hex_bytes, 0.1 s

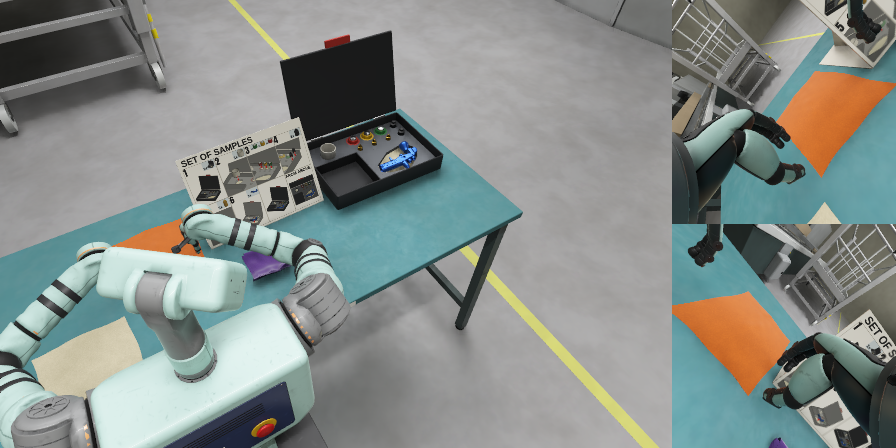R -409 1033 838, 0 100 0, -60 0 80, 36, tips 12 15 104, 18 64 105, 4 64 105. L -577 1033 741, 0 100 0, 39 0 -92, 36, tips 13 -15 104, 18 -64 105, 3 -63 105. Base. Camera 1180, 0 75 66, 100 0 0

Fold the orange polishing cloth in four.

7F07FC8008008008008E08008008008008008008008008008118007FD8008008008E6800800800800800800800800800800800800
